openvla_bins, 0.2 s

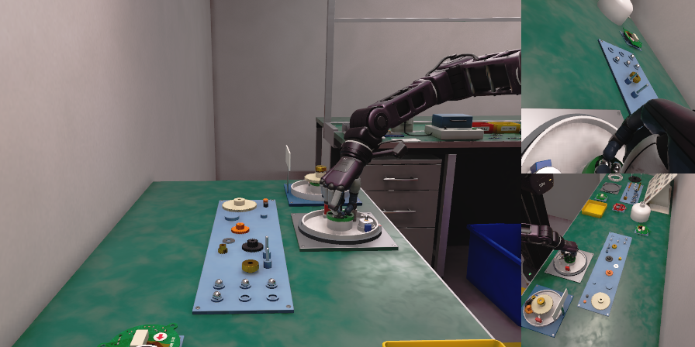R 163 86 852, 0 97 24, -72 17 -67, 3, tips 15 27 90, 15 47 92, 5 38 54, -8 36 48, -18 35 44. Base. Camera 332, -1 -97 -24

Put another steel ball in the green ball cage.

128 129 128 128 128 128 0 127 127 129 128 128 128 128 128 128 128 128 128 128 128 128 128 128 128
